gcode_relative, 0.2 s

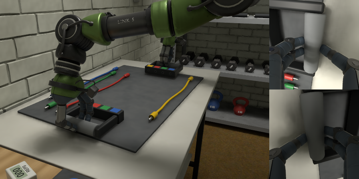R 455 -334 44, 0 21 -98, 0 98 21, 26, tips 0 -20 144, 12 24 146, -12 24 146. L 439 336 35, 0 -22 -98, -1 98 -22, 25, tips 0 18 142, 12 -24 146, -12 -24 146. Base. Camera 34 751 349, 45 -81 -36, -87 -49 1

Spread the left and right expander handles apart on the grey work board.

T1 G91 G1 X-0.2 Y2.9 Z-7.1 A0.0 B0.0 C0.0 S11.5
T2 G91 G1 X0.0 Y0.0 Z0.0 A0.0 B0.0 C0.0 S10.2
